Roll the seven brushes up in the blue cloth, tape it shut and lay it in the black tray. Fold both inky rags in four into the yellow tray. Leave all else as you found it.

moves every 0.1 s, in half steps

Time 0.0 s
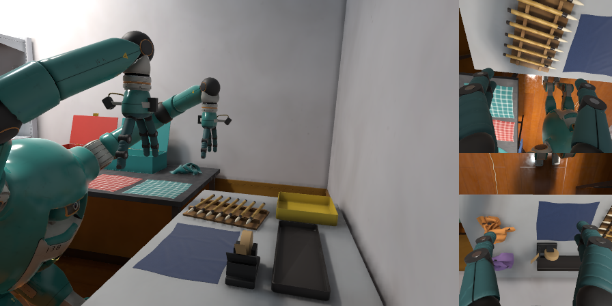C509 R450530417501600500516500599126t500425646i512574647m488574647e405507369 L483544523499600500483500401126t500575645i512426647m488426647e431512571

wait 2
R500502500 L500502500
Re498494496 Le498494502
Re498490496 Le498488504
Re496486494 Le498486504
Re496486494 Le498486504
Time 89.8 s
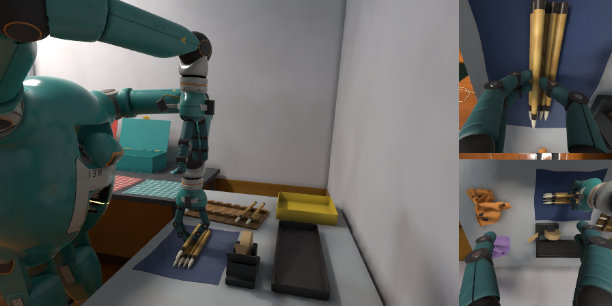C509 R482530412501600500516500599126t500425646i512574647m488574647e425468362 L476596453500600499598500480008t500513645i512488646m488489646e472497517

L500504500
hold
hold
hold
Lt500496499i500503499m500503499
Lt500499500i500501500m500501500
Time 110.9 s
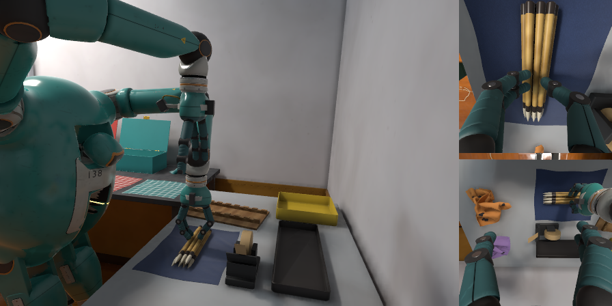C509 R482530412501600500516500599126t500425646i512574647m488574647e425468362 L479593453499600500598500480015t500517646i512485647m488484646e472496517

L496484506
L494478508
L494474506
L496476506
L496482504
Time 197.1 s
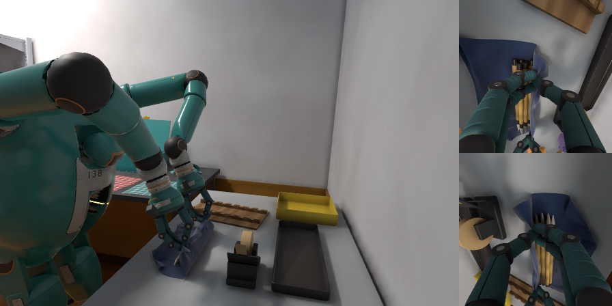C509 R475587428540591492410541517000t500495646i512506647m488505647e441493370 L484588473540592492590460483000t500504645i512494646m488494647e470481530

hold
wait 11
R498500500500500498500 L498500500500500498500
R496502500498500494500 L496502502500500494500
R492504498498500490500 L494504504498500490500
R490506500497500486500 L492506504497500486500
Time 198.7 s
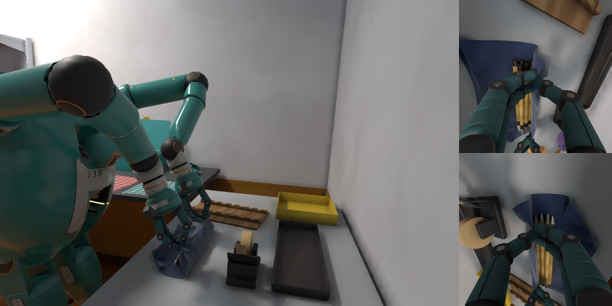C509 R474587428545589491413546517000t500495646i512506647m488505647e442494370 L483589473544589491588455483000t500504645i512494646m488494647e470483530

R490506500495500484500e506514510 L490506502497500484500
R488508501495500482500e509516512 L488506503497500482500
R490508500497500482500e508518510 L490506502497498482500
R490510500497500484500 L490510502497498484500
R490508500497500486500 L492508502497500486500e505522486
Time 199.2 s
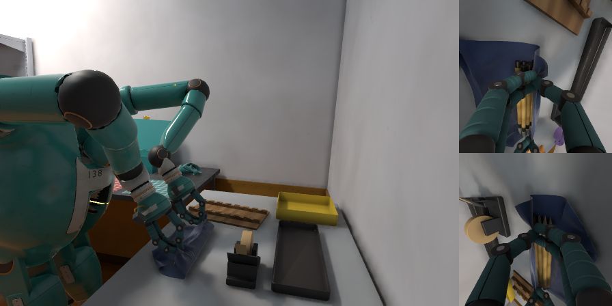C509 R472589428558581489421559515000t500495646i512506647m488506647e444499373 L481590474558581489580441485000t500504645i512494646m488494647e471489527

R492506500497500486500 L492508502497500486500e503518486
R494504500498500490500 L492506500498500490500
R496502500500500494500 L496502500498500494500
hold
hold
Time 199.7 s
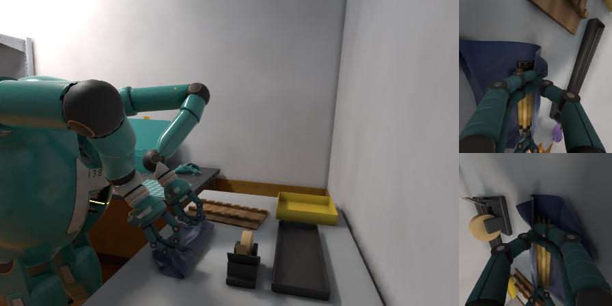C509 R471590428563577488425564514000t500496646i512506647m488506647e445503374 L480591474563577488576436486000t500504645i512494646m488494647e472493525

R500500500
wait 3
Rt500516492
Rt500511494i500491496m500491496 Lt500491494i500506497m500508496
Rt500498498i500502498m500503498 Lt500503498i500496499m500497498
Rt500486499i500513499m500513499 Lt500515500i500488501m500487500
Rt500482500i500515500m500516500 Lt500518501i500485502m500485501
Rt500484501i500514501m500514501 Lt500516501m500486501
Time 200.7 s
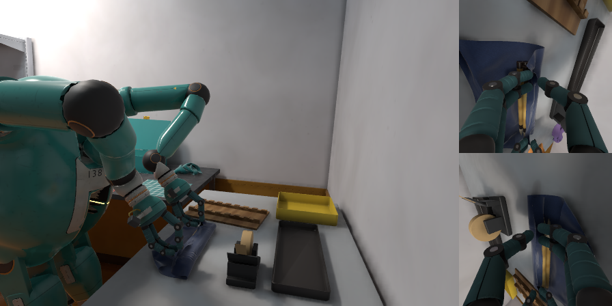C509 R471590428563577488425564514012t500485645i512514646m488515646e445503374 L480591474563577488576436486013t500515645i512485646m488485646e472493525

Rt500492501i500507501m500507501 Lt500507500i500494500m500493500
Rt500498500m500502500 Lt500502500m500498500
hold
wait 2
L498500500
R498500500
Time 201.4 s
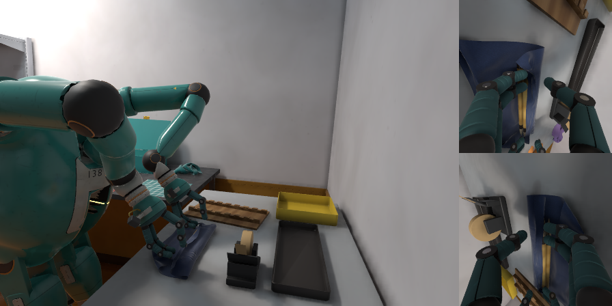C509 R471590428563577488425564515026t500478645i512521647m488521646e445503374 L479591474563577488576436486026t500523645i512479646m488479647e472493525

R496500500 L496500500
R494500500 L494500502
R494498500 L492498502
R492496502500500504500 L492496500500500502500
R490490502500500508500 L492490500502500506500
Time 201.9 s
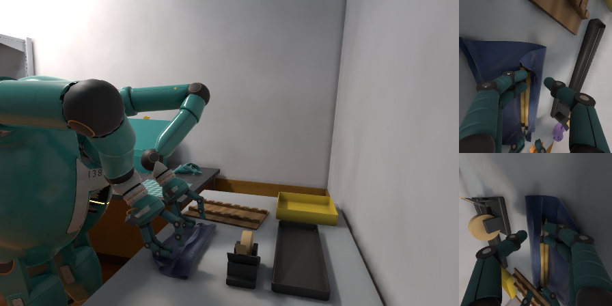C509 R469590429562578488424563515026t500478645i512521647m488521646e445503374 L478591474562578488576437485026t500523645i512479646m488479647e472493525

R490486502502500510500 L490486502502500510500
R492482500503500514500 L490482502503500516500
R492478500503500520500 L494478500505500522500
R496474498505500526500 L498474500505500526500e487444517
R498474498505500530500 L500472500505500528500
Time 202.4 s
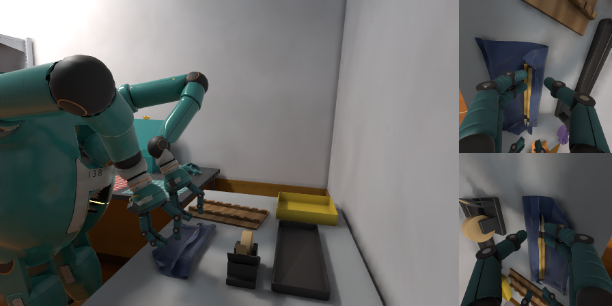C509 R467584428547588491414548517026t500478645i512521647m488521646e442494371 L475585475546588491587453483026t500522645i512479646m488479647e470483529

R498478498505500524500 L498478500505500524500
R500482500505500516500 L498484500503500518500
R500492498502500510500 L500492500
R500496500500500504500
hold
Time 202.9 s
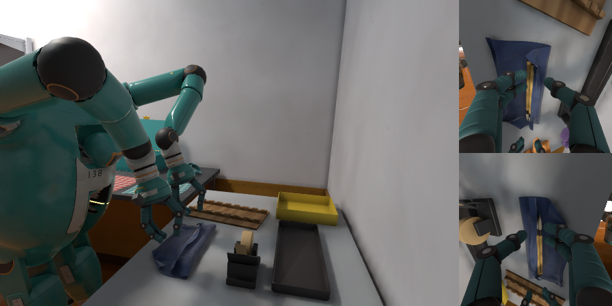C509 R466581428537593493409537518026t500478645i512521647m488521646e439488369 L475582475537593493591463483026t500522645i512479646m488479647e468477532

R500500500
hold
R502502502500500504500 L502502500500500504500
R506504504500500508500 L504502496502500510500
R514504505503500516500 L510506492505502518500
R520506509505500524500 L513508487505502524500e497492488
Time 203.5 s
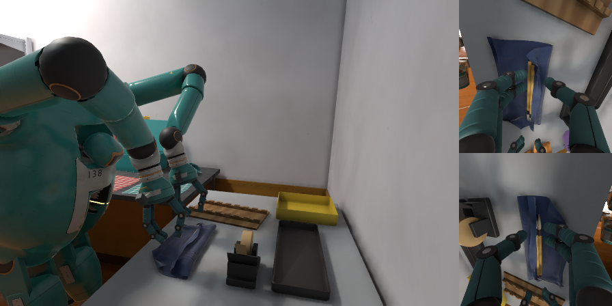C509 R467582429531595494407531518026t500478645i512521647m488521646e440488369 L476583474530595495593469482026t500522645i512479646m488479647e468476531

R525510511505500530500 L515510485505500530500e501502486
R527512513507500532500 L517512483505500532500
R525514511507500532500 L517516485505500532500
R522512509505500530500 L517514487505500530500
R516514507505500528500 L512516489505500528500
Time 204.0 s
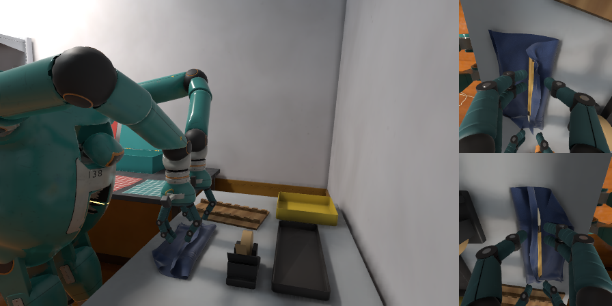C509 R473585432503600499402503519026t500478645i512521647m488521646e443491373 L480586470503600499598497481026t500522645i512479646m488479647e470482529

R512516507505500524500 L510516492505500524500
R508514504505500518500 L508514496505500518500
R506510502502500510500 L504510498503500512500
R504504500500500504500 L502504498500500506500
R500502502500500502500
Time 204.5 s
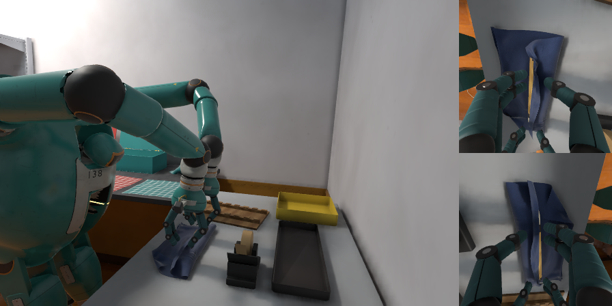C509 R475588433489599502403488519026t500478645i512521647m488521646e445497375 L481589468488599502597513481026t500522645i512479646m488479647e472490527

hold
R500500500
hold
hold
R500504500 L500502500
R500506500 L498506500
